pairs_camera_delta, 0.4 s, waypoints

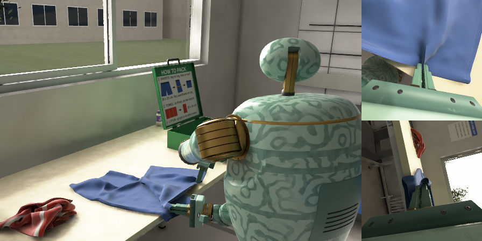R -35 325 1306, -98 -7 18, 3 -97 -26, 3. L 80 262 1560, -27 91 33, 24 -27 93, 4. Base. Camera 684, 3 -96 -27

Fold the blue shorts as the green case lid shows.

R: position x=+0 y=+0 z=+0 rotation rx=+0.1 ry=-0.1 rz=-0.1 grip=-3 | L: position x=-6 y=-38 z=-16 rotation rx=-0.4 ry=+0.1 rz=-0.3 grip=-4 | base forward=+0 left=+0 turn_left=+0.0
